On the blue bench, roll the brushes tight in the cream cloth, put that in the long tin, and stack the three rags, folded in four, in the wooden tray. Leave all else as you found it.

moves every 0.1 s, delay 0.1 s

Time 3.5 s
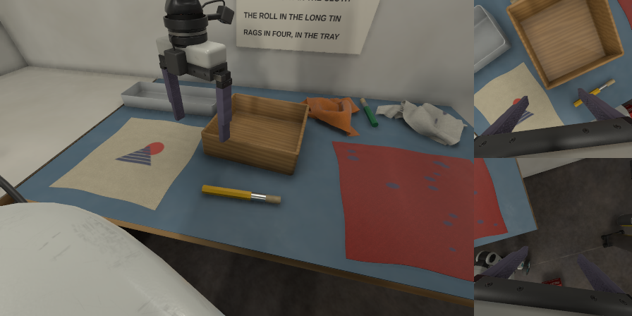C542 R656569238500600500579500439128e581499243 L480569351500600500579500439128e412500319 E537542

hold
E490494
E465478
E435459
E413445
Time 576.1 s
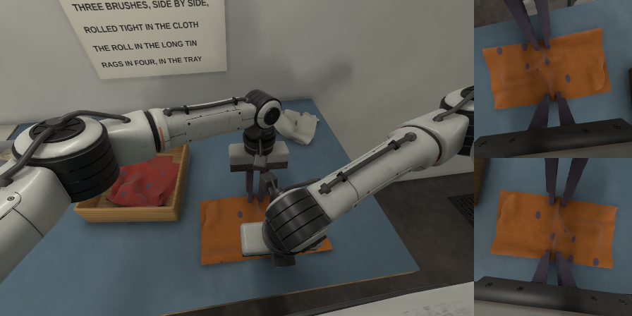C550 R517631289498599516600500508017e585551308 L512631322501598483400500493019e450551292 E490550

hold
hold
hold
R501502500500500500496 L500501500500500500496
hold
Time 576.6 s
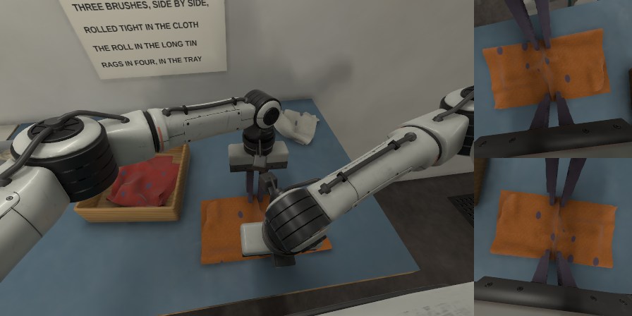C550 R517631289498599516600500508017e585551308 L512631322501599483400500492016e450551292 E490550

R500502500500500500496 L500501500500500500497
R500502500500500500496
R500502500500500500497
hold
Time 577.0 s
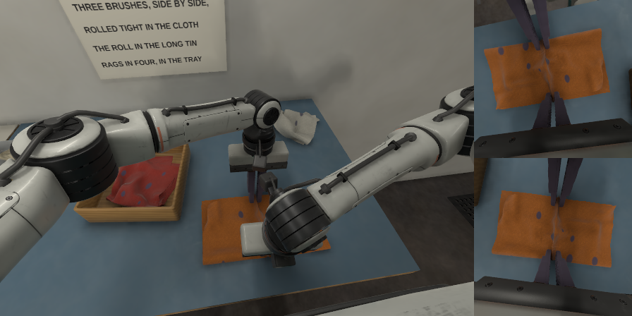C550 R517631289498599516600500508012e585551308 L512631322501599483400500492009e450551292 E490550

hold
hold
R500502500500499500497 L500501500500500500497
hold
R500502500500500500497
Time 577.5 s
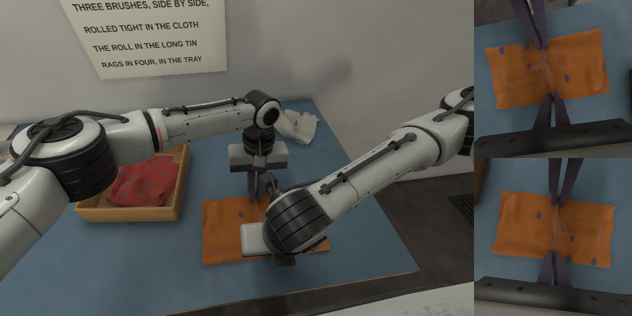C550 R517631289498599516600500509006e585551308 L512631322501599483400500492009e450551292 E490550

hold
hold
hold
L500501500499500500497
R501502500500500500505
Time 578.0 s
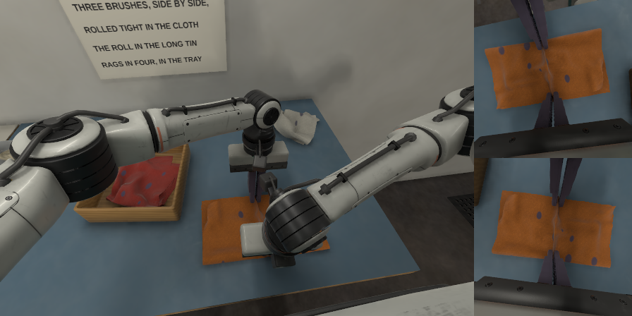C550 R517631289498599516600500508004e585551308 L512631322501599483400500492005e450551292 E490550

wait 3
L500502500500500500505
hold
hold
R500494499 L501494500500500500505
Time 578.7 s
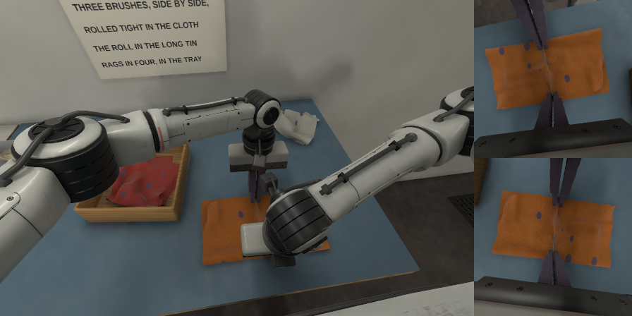C550 R517631289498599516600501508004e586551308 L512631322502598483400500492004e450551292 E490550

R499486499 L502485501501500500500
R498480500500499500500 L502479501501499500500
R499478500500498499500 L501477500501498500500e497484503
R500477500 L500477500501498500500
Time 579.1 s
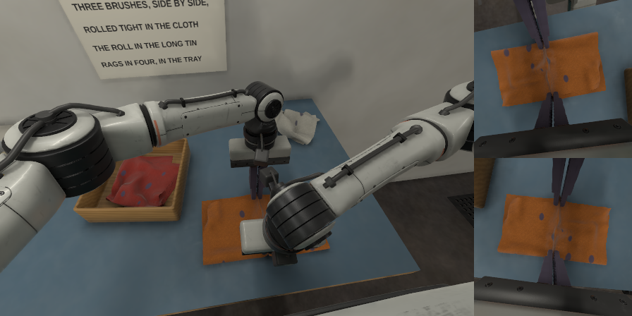C550 R516625288498599516600501509004e585548309 L513625322502599484400500492004e449548293 E490550

R499475500500498500500e501482502 L500476501500498500500
R500472501500497500500e503478501 L499472501500497500500
R500470502500497500500 L497469501500496501500
R500467503499496500500 L496466502500496500500
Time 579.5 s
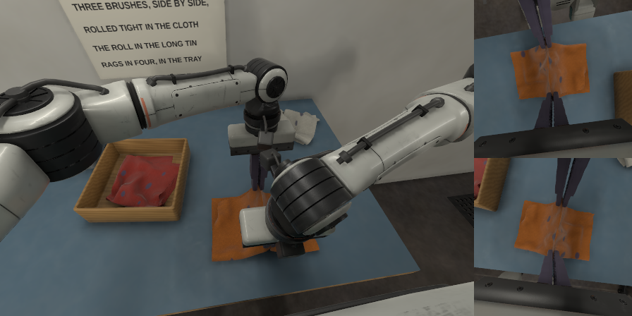C550 R516614289498599516599500512004e585540309 L513614322502599485401500488004e447541294 E490550

R501465503499495500500 L494465502499495500500
R501467504500494500500 L493467503499494500500
R500470505501493499500 L492470504500493500500
R499474507500492498500 L490474504500492500500
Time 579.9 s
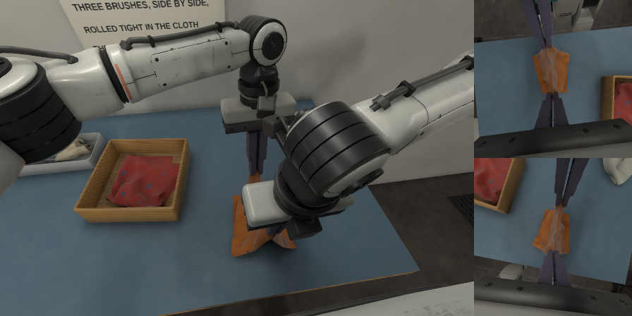C550 R516597290496599515598501521004e589529308 L510597324504599485402500479004e443533294 E490550

R497477509500491498500 L487476505500491500500e486485498
R496478512501489498500 L485478507501489499500
R495479514501488498500 L483479508501487498500
R493480516501487498500 L480480509501486497500
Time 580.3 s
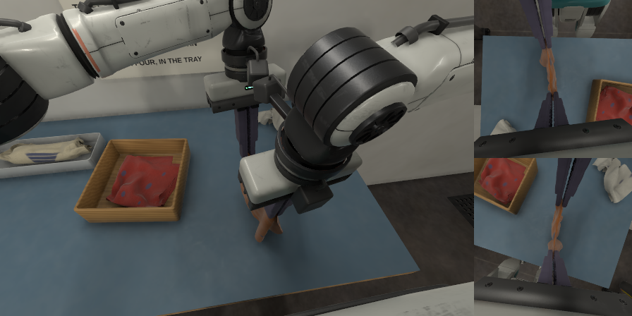C550 R515588294497599515594498534004e589525307 L505588326506599486406501466004e438528293 E490550

R491482518502485498500 L477482510501486497500
R490484520502484497500 L476484510501485497500
R490486521502485497500 L475486511502485497500
R490488521503485497500 L474488512502485498500e474493492
